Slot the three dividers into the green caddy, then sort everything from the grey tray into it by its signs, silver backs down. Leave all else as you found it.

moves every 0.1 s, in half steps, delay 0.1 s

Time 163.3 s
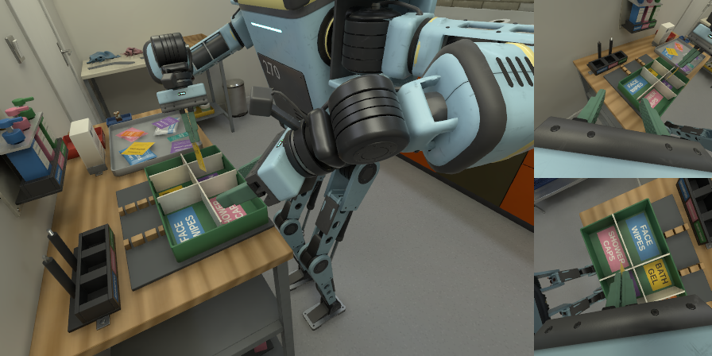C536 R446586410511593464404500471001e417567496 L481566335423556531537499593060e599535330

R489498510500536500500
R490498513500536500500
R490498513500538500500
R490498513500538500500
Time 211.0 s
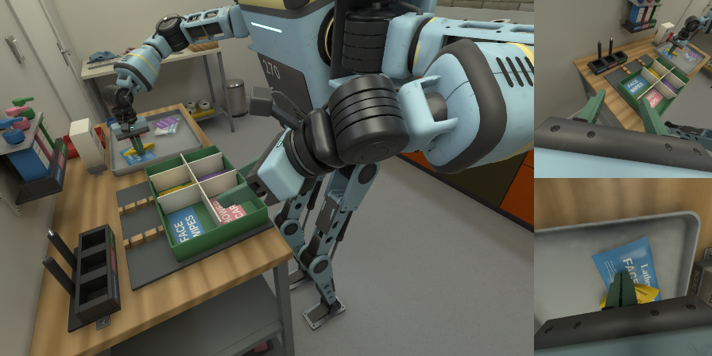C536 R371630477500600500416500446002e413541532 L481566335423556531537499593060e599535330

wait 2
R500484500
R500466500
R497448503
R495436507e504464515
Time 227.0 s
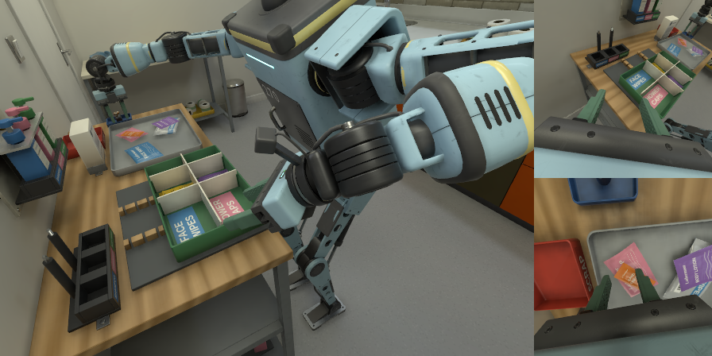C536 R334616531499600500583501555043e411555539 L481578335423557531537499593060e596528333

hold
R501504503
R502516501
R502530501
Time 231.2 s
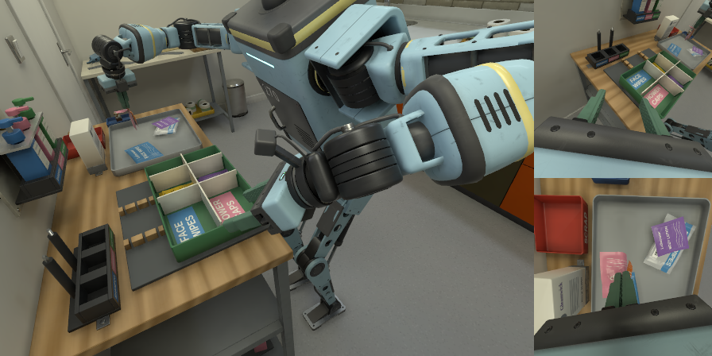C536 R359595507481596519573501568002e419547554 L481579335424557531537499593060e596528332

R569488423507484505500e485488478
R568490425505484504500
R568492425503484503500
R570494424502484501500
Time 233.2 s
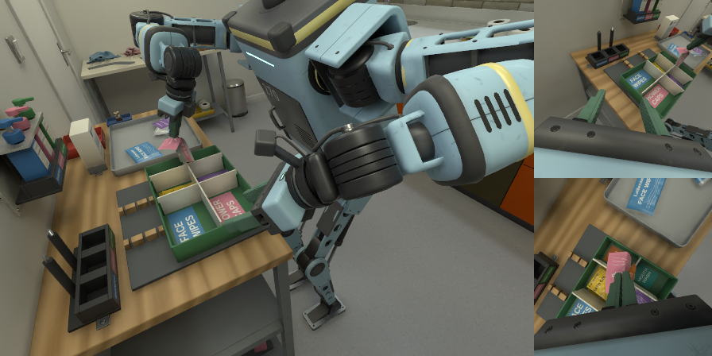C536 R424592434460591511529501596002e406532493 L481579334424557531537499593060e596527332

hold
hold
hold
hold
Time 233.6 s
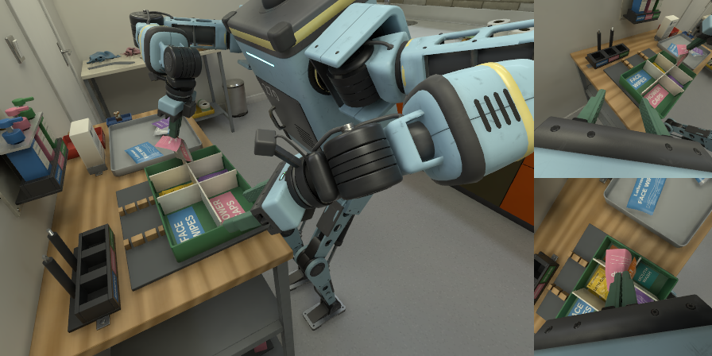C536 R424592434461591511529501596002e406532493 L481579334424557531537499593060e596527332

hold
hold
hold
hold
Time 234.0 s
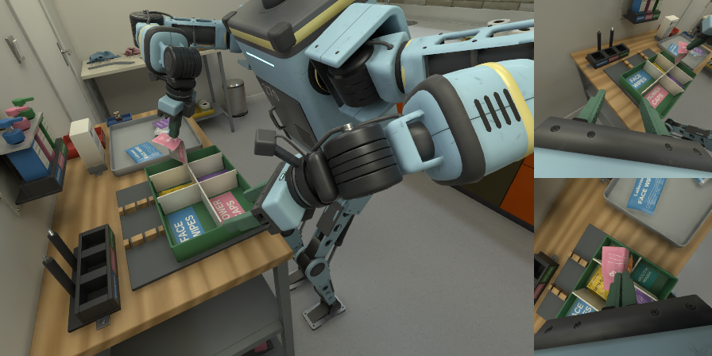C536 R424592434461591511529501596002e406532493 L481579334424557531537499593060e596527332

hold
hold
hold
hold
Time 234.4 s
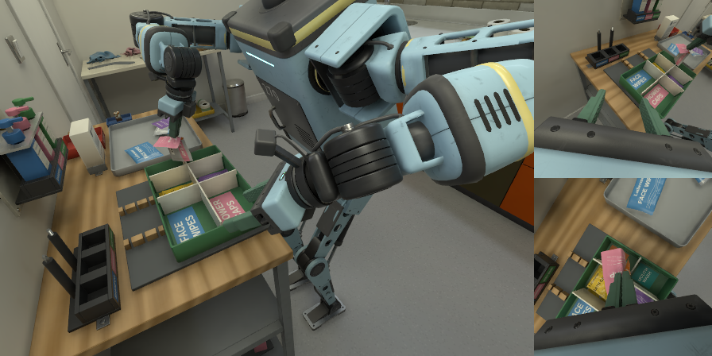C536 R424592434461591511529501596002e406532493 L481579334424557531537499593060e596527332

hold
hold
hold
hold
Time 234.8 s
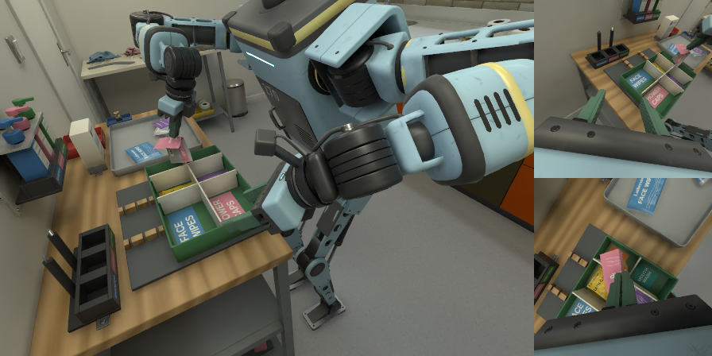C536 R424592434461591511529501596002e406532493 L481579334424557531537499593060e596527332

hold
hold
hold
hold
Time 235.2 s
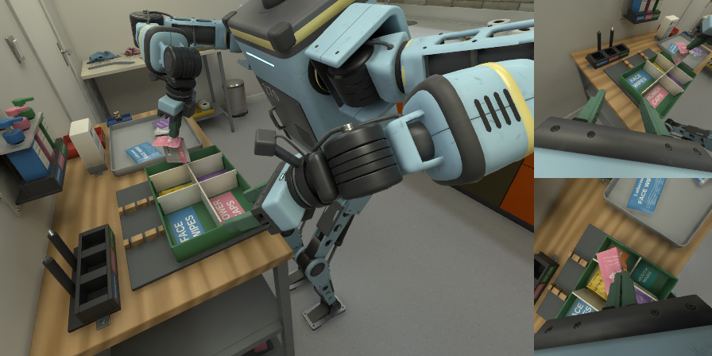C536 R424592434461591511530501596001e406532493 L481579334424557531537499593060e596527332

hold
hold
hold
hold
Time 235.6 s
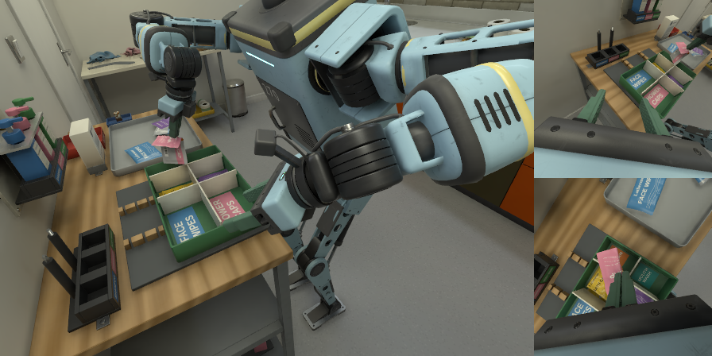C536 R424592434461591511530501596001e406532493 L481579334424557531537499593060e596527332

hold
hold
hold
hold
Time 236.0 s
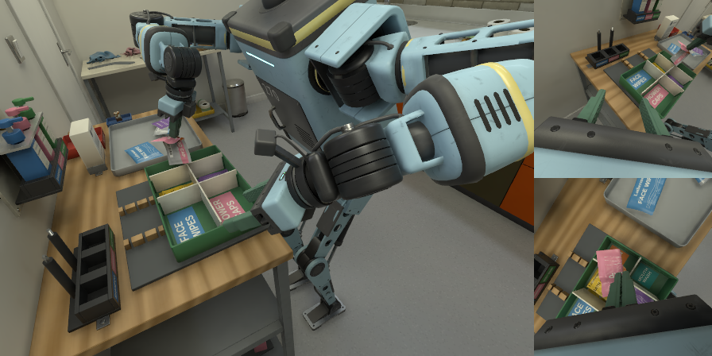C536 R424592434461591511529501596001e406532493 L481579334424557531537499593060e596527332

hold
hold
hold
hold
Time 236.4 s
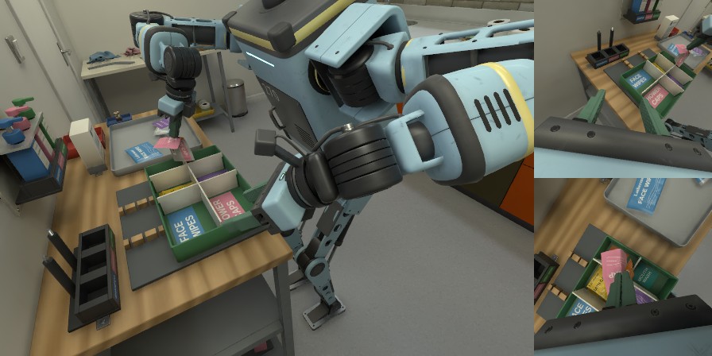C536 R424592434461591511529501596001e406532493 L481579334424557531537499593060e596527332

hold
hold
hold
hold
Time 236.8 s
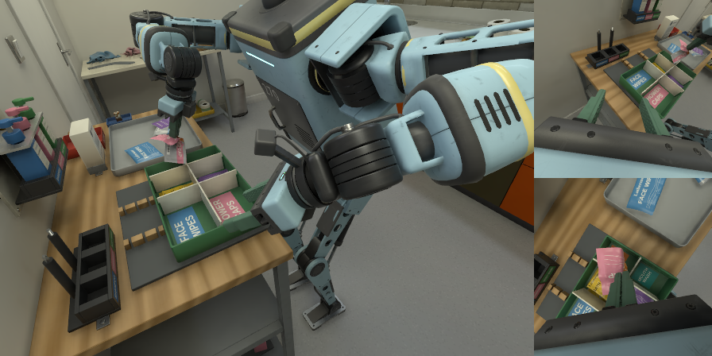C536 R424592434461591511529501596002e406532493 L481579334424557531537499593060e596527332

hold
hold
hold
hold
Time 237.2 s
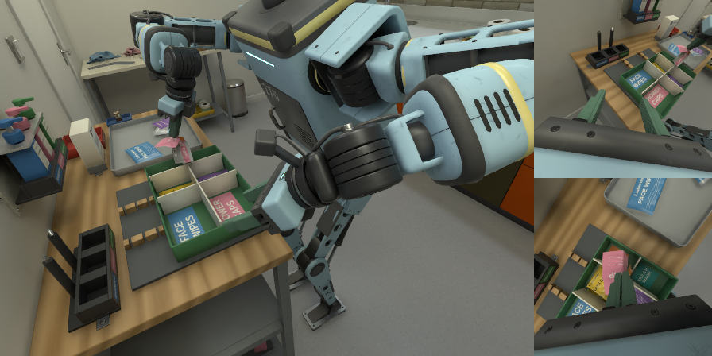C536 R424592434461591511529501596001e406532493 L481579334424557531537499593060e596527332

hold
hold
hold
hold
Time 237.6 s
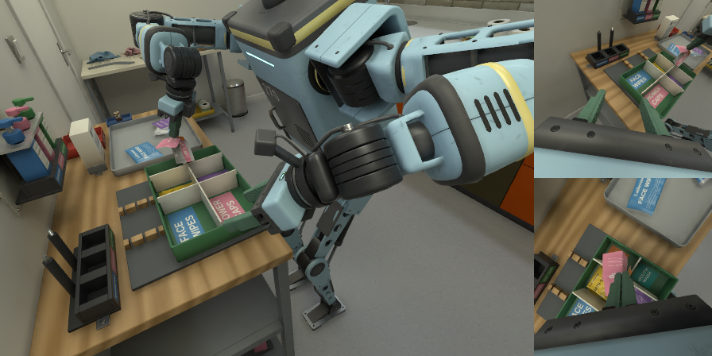C536 R424592434461591511529501596001e406532493 L481579334424557531537499593060e596527332

hold
hold
hold
hold
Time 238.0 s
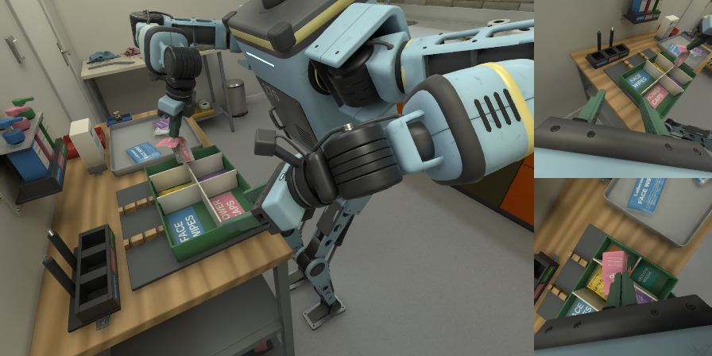C536 R424592434461591511529501596001e406532493 L481579334424557531537499593060e596527332

hold
hold
hold
hold
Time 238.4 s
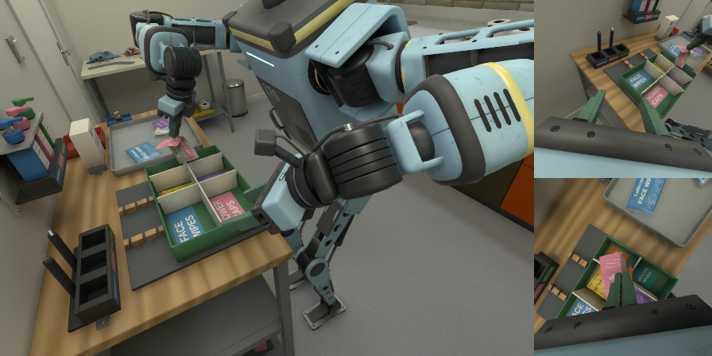C536 R424592434461591511529501596001e406532493 L481579334424557531537499593060e596527332

hold
hold
hold
hold
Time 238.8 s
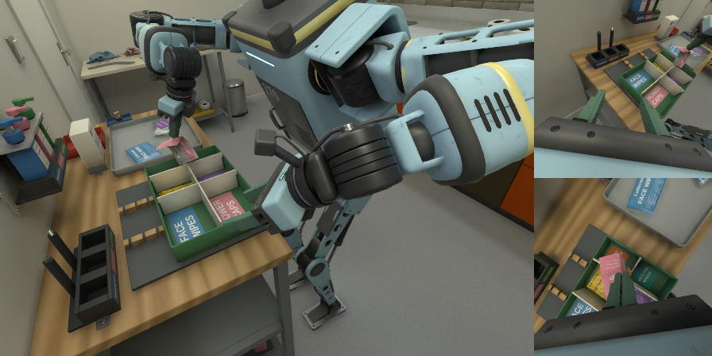C536 R424592434461591511529501596001e406532493 L481579334424557531537499593060e596527332

hold
hold
hold
hold
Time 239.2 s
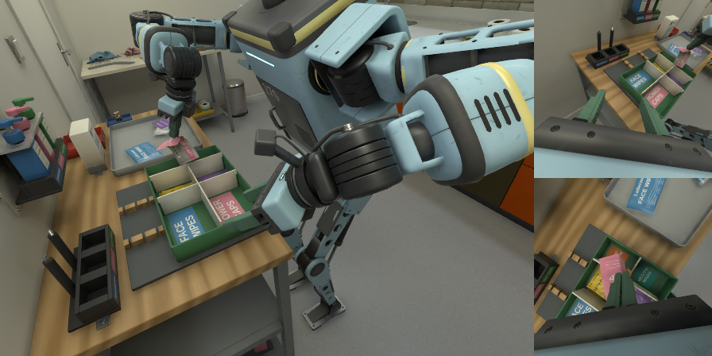C536 R424592434461591511530501596001e406532493 L481579334424557531537499593060e596527332

hold
hold
hold
hold
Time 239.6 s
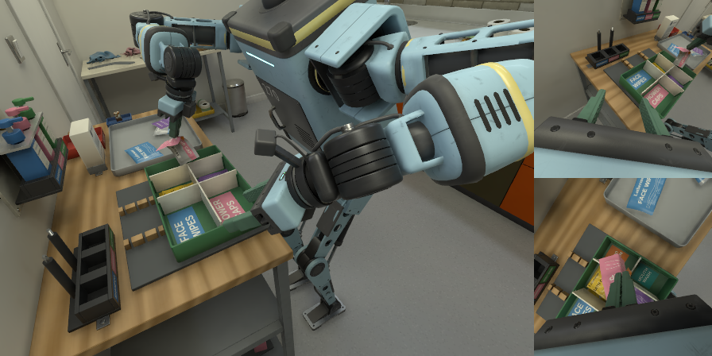C536 R424592434461591511529501596001e406532493 L481579334424557531537499593060e596527332

hold
hold
hold
hold
